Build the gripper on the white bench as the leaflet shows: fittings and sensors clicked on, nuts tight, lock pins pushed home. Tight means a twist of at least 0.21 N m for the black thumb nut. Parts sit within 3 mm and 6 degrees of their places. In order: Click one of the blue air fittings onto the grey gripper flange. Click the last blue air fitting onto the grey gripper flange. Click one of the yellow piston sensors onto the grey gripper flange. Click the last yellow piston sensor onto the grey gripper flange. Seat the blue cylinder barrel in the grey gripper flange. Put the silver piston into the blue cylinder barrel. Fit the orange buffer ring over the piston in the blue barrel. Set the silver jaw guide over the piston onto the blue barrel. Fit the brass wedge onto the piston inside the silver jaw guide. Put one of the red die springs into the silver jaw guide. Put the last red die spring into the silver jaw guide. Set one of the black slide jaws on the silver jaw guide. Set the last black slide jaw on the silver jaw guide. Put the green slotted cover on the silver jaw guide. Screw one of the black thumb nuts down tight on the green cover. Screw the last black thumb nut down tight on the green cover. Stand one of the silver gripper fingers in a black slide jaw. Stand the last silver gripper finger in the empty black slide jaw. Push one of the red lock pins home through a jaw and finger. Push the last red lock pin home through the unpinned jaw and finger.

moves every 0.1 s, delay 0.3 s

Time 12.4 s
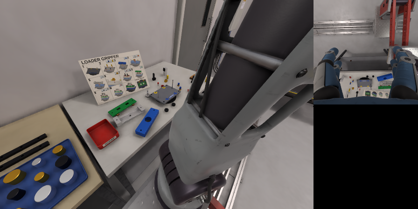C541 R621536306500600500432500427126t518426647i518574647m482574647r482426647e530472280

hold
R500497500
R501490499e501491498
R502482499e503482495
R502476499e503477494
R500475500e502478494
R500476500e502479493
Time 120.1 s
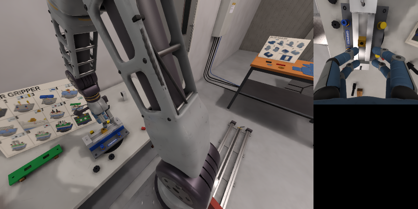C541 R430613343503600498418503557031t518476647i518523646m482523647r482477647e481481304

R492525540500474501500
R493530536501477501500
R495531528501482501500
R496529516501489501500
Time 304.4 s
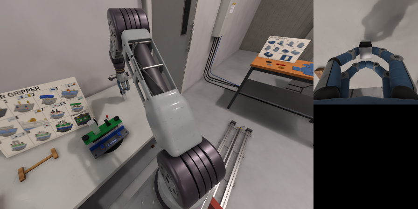C541 R435620425501600500434500575021t518482646i518519646m482505642r482494641e477515352

R500479451499498500500
R501479451
R501479451499499500500
R500479452499498500500
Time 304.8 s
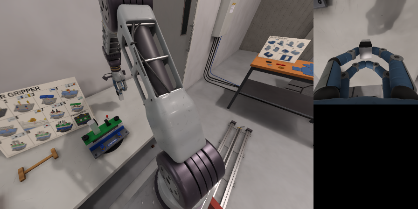C541 R436610406501600500432500574021t518482646i518519646m482505642r482494641e479501339

R500479452
R500479452499498500500
R500479452
R500479451499499500500
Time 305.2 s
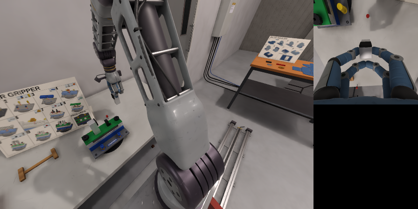C541 R436601386501600500430500572021t518482646i518519646m482505642r482494641e484489324

R500479451499499500500
R500479452499498500500
R500479452
R500483454500499500500
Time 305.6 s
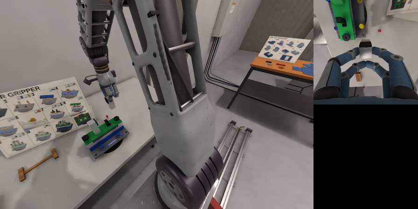C541 R436592365501600500429500571021t518482646i518519646m482505642r482494641e490480308

R501496466500499500500
R500510480499499500500
R500512491
R500506496
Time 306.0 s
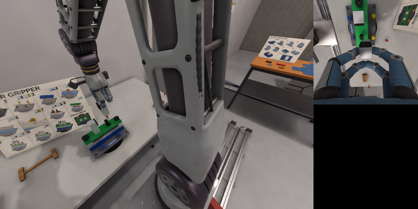C541 R436585346501600501428500569021t518482646i518519646m482505642r482494641e498475294

hold
hold
hold
hold
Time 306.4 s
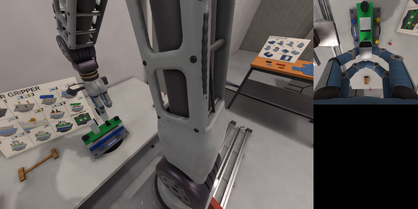C541 R437589342501600500427501569021t518482646i518519646m482505642r482494641e498474293

hold
R499502499
R499504499
R500505500
R501504501
R501503501
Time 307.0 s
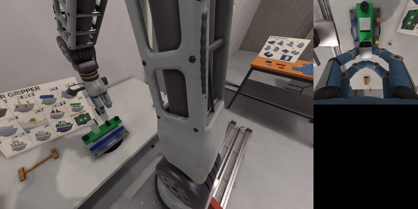C541 R436589342501600499427501569021t518482646i518519646m482505642r482494641e498474293

R501503501
R501503500
R500504499
hold
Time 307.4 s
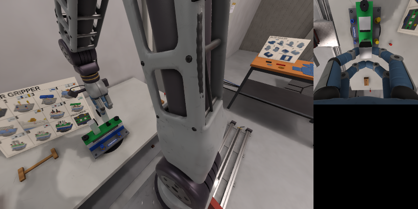C541 R437591342501600499427501569021t518482646i518519646m482505642r482494641e497475294

hold
hold
hold
hold
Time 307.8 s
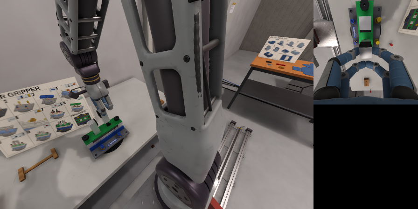C541 R437592342501600499427501569021t518482646i518519646m482505642r482494641e497475294

hold
R499499500500499499500
R499501500
R500510500500500499500
R501518500
R500518500
R500513500
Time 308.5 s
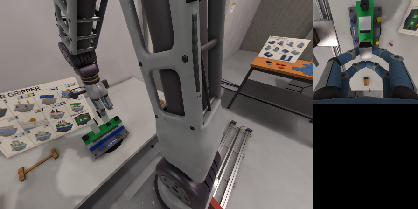C541 R436593342502600500427501568021t518482646i518519646m482505642r482494641e496475294

R500509500
R500506500
R500503500
hold
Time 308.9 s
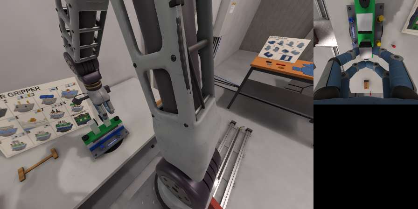C541 R437600342502600499427502568021t518482646i518519646m482505642r482494641e493476297

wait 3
R500501500t500512496i500483494m500491496r500509496
Rt500499500i500499500m500499500r500501500
Ri500501500m500501500r500499500
hold
Rt500500499i500501500
Rt500499500m500501500r500499500
Rt500495500i500504500m500505500r500495500
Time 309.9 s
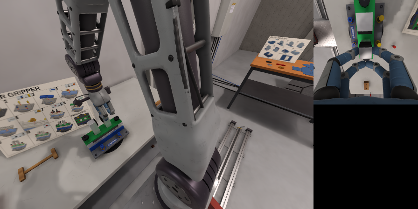C541 R437601342502600499427502568025t518480646i518521646m482507642r482493642e492477298

Rt500494501i500506500m500512503r500488503
Ri500505500m500514503r500487503
Rt500499500i500502500m500513503r500488503
R500493500t500501500i500499500m500508502r500492502
R500482500
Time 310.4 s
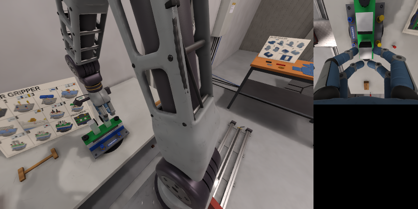C541 R437601342502600500427502568035t518475646i518525646m482513643r482486643e492477298

R496474505t500503500i500498500m500498501r500502501
R487474514t500504501i500496501r500503501
R478488524500499500500t500504500
R473508529t500503500i500496500r500502500
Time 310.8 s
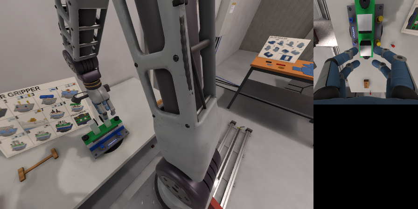C541 R436596342502600500427502568035t518475646i518526646m482523646r482476646e493476296

R473527529t500504499i500495499m500495499r500505499
R475537526t500508497i500489496m500488496r500511496
R477542523500499501500t500501500i500499500m500500501r500500501
R479544522t500498501m500503501r500497501
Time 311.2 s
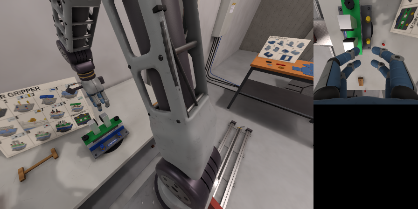C541 R427594352502600499426502568027t518479647i518522647m482520646r482479647e489478301

R480543522
R480543522
R484540517
R490535510m500501500
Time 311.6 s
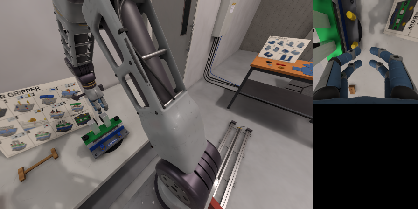C541 R418612362502600499426502567021t518481646i518519646m482518646r482482646e475488314

R496523504
R498511501
R500502500
hold
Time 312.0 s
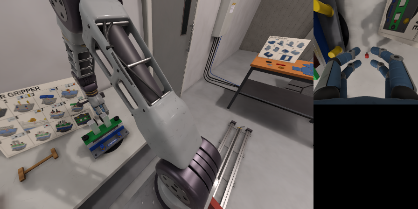C541 R412628368502600499426502567024t518480647i518520647m482520646r482480647e464499323

hold
hold
R500508500
R501515500
R501516500
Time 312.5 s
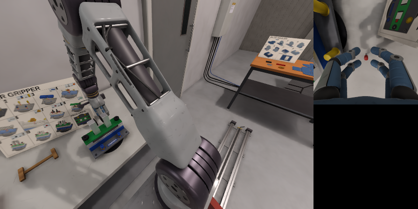C541 R412629368501600499426501567024t518480647i518520647m482520647r482480647e463500324

R500510500
R500506500
R500502500
hold
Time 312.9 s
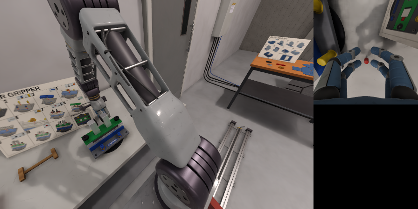C541 R412634368501600499426502567024t518480647i518520647m482520647r482480647e461502326

Rt500502500i500498500m500498500r500502500
Rt500505500i500495500m500495500r500505500
Rt500505500
Rt500505500i500495500m500495500r500505500
Rt500505500i500495500m500495500r500505500
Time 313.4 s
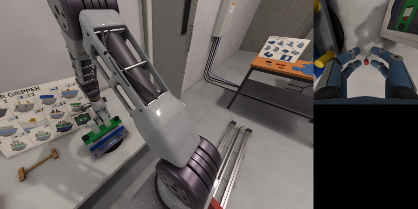C541 R412635368501600499426501567022t518481647i518519647m482519646r482481647e461503326

Rt500505500i500495500m500495500r500505500
Rt500505500i500495500m500495500r500505500
Rt500505500i500495500m500500499r500500499
Rt500505500i500495500m500500499r500500499
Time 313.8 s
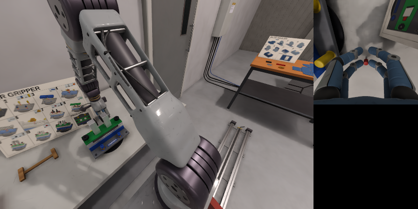C541 R412635368501600499426501567010t518488647i518513647m482514647r482486647e461503326

Rt500505500i500495500
Rt500501499i500498499m500496499r500504499
Rt500504497i500493496m500491497r500509497
Rt500503498i500495497m500492498r500508498
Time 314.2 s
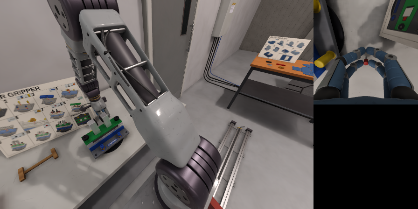C541 R412635368501600499426501567000t518493647i518508647m482514647r482486647e461503326

Rt500502499i500497498m500494498r500506498
hold
R500498500
R500488500
R501476500499500501500
R507468497494500506500
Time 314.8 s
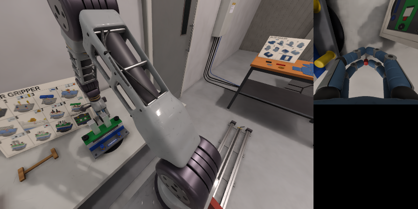C541 R412635368501600499426501567000t518494646i518507646m482513647r482488647e461503326

R515468495488500511500
R522473493484500515500
R523480491481500517500
R525484490480500518500
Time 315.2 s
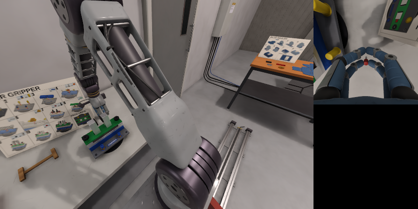C541 R413627367498600496426501567000t518494646i518507646m482513647r482488647e466498324

R524485491480500518500
R525485491480500518500
R524485491480500518500
R524485491480500518500
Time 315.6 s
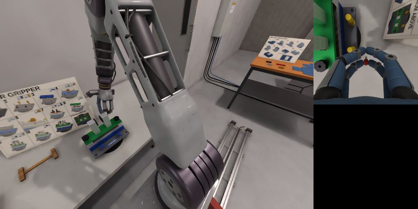C541 R422617363476593472426501567000t518494646i518507646m482513647r482488647e479493327

R524486491479500518500
R524486490479500518500
R524487489480500518500
R523490490480500518500
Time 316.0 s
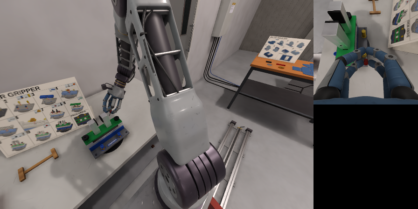C541 R431610359454572449426501567000t518494646i518507646m482513647r482488647e489494335

R522495491480499518500
R516501493480499518500
R509506495480500518500
R501511495484500514500
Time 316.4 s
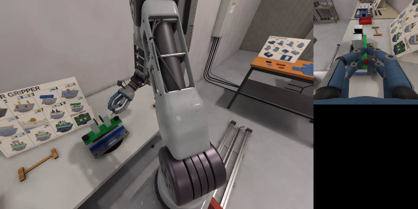C541 R440603354439541432426501567000t518494646i518507646m482513647r482488647e496500345

R496513494489499509500
R495509495495499504500
R497505498
hold
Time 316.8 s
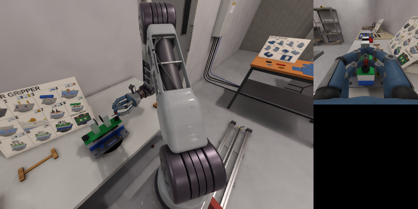C541 R445604351433506426426501567000t518494646i518507646m482513647r482488647e497514359

R499501499500500500500
hold
hold
hold
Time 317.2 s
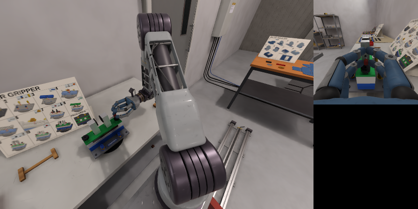C541 R443606350433501425425501567000t518494646i518507646m482513647r482488647e495518362

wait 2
R500501499500500501500
R500501497499499502500
R499501497
R499501497
R498501497
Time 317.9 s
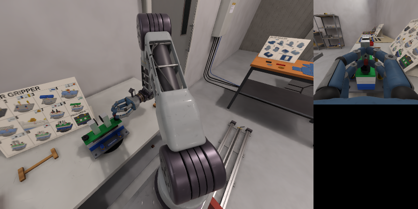C541 R443606350433500425425500567000t518494646i518507646m482513647r482488647e495519362

R497502497
R497502498
R498501498
R498500498
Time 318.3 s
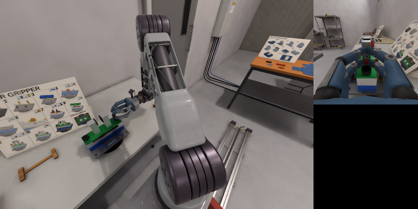C541 R443607349434499425425500566000t518494646i518507646m482513647r482488647e494519362

R498499498
hold
hold
hold
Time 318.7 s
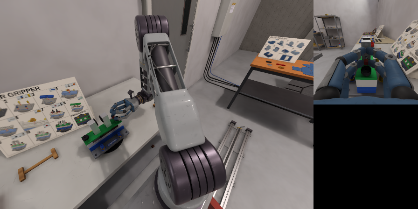C541 R442607348434499425425500566000t518494646i518507646m482513647r482488647e493520362

hold
hold
R498500498500499500500
R496500497500497500500
R495500495
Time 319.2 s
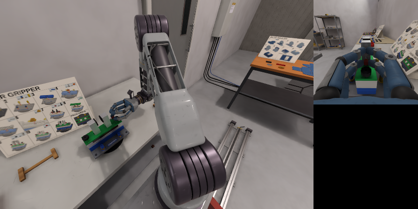C541 R441607347434499425425500566000t518494646i518507646m482513647r482488647e493519362

R496500495
R496500495
R496500496
R497500497
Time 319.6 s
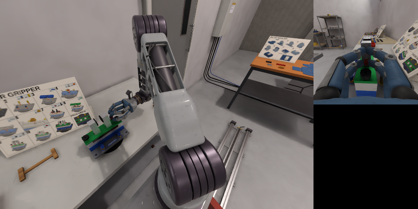C541 R440607346436499423423500564000t518494646i518507646m482513647r482488647e492519362

hold
hold
hold
hold
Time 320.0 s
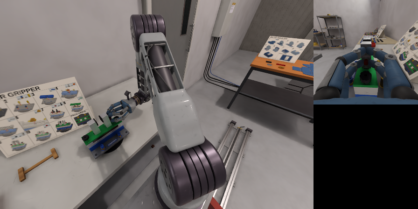C541 R439607344436499423423500564000t518494646i518507646m482513647r482488647e490519361

Rt500501499i500498499m500496498r500504498
Rt500496500i500503500m500499499r500501499
Rt500491501i500508501m500503500r500496500
Rt500489501i500510501m500504500r500495500
Rm500505500r500495500
Rm500503500r500497500
Rr500499500
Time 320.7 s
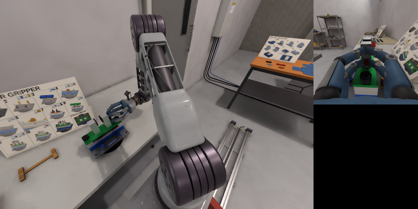C541 R439607344436499423423500564003t518490646i518509646m482514646r482487646e490519361

hold
R504500504501500500500
R510499510501500499500
R512493513506500495500t500498500i500503500m500502500r500498500
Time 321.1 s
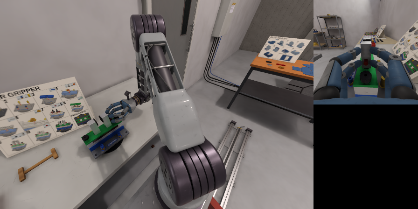C541 R439607344436499423423500564019t518482647i518517647m482518646r482482646e490519361

R508483509514500488500
R511481512519500485500
R521491524519500485500i500501500
R531503537518500486500
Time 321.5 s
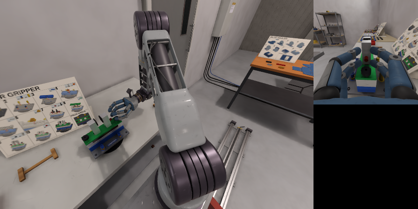C541 R442605348436507423423500564021t518481647i518518647m482518646r482482646e493517360

R535507542517499488500
R536509542517498488500
R536510542517499488500
R536510543517499488500
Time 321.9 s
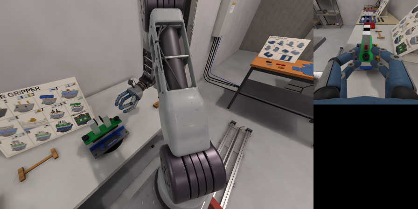C541 R452604360441540430423499564024t518480647i518520647m482520646r482480646e501503350

R536510543517499487500
R536510542517498487500
R536510542516498487500
R535511543516498487500
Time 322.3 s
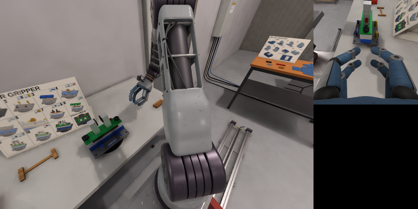C541 R467609378451564441422496562024t518480647i518520647m482520646r482480646e508501349

R536511542517498488500
R536511542517498487500
R535511542516498487500
R535512542516498487500
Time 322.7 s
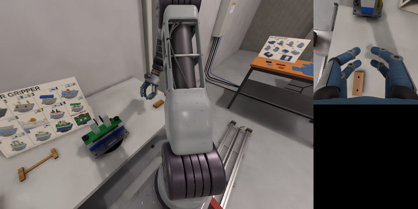C541 R482613396465584458419496559024t518480647i518520647m482520646r482480646e511501350

R536512542516498487500
R535512542516498487500
R534514541516498486500
R528518533513498489500
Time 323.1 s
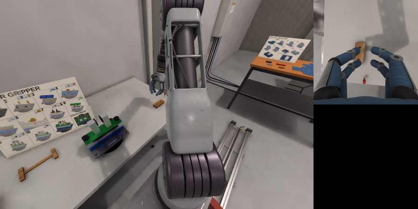C541 R498618415482596478417497556024t518480647i518520647m482520646r482480646e514502351

R518524521509499493500
R509523510504499496500
R502514503
R500504501501500499500
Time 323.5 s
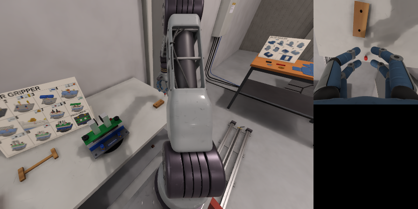C541 R511624431498600497416500554024t518480647i518520647m482520646r482480646e516506355

hold
hold
hold
R498508499
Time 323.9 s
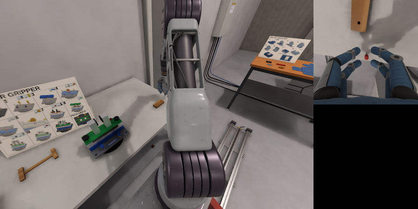C541 R513629432501600500415501553024t518480647i518520647m482520646r482480646e516509358

R497515499
R498516499
R500510500
hold
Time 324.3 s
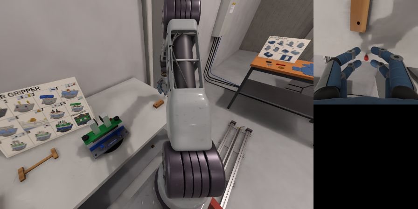C541 R512631432501600500415501553024t518480647i518520647m482520646r482480646e516509358

R500502500
hold
Rt500504500i500496500m500497500r500503500
Rt500506500i500495500m500496500r500505500
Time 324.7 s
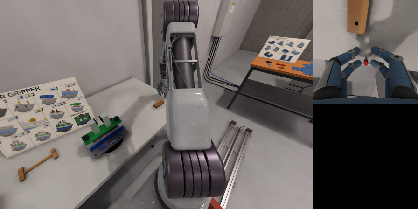C541 R512635432501600500415501553024t518480647i518520647m482520646r482480646e515511360

Ri500495500m500496500
Rt500506500i500494500m500495500r500505500
Rt500506500i500494500m500496500r500505500
Rt500506500i500494500m500495500r500505500
Rt500506500i500494500m500495500r500505500
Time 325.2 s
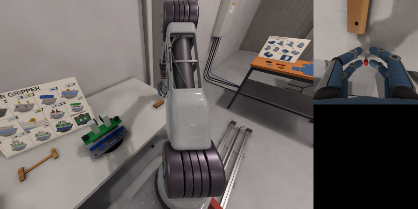C541 R512635432501600500415501553014t518486647i518516647m482516646r482484646e515511360

Rt500505500i500494500m500500499r500499500
Ri500494500m500501500r500499500
Rt500503498i500495497m500494497r500507497
Rt500506496i500491495m500488496r500513495
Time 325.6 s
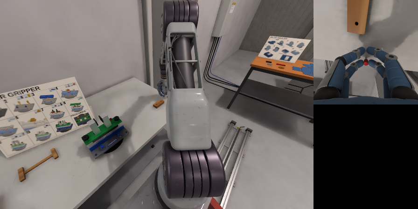C541 R512635432501600500415501553000t518493647i518509647m482513647r482487647e515511360

Rt500503498i500496497m500493498r500507498
Ri500497498r500506498
hold
hold
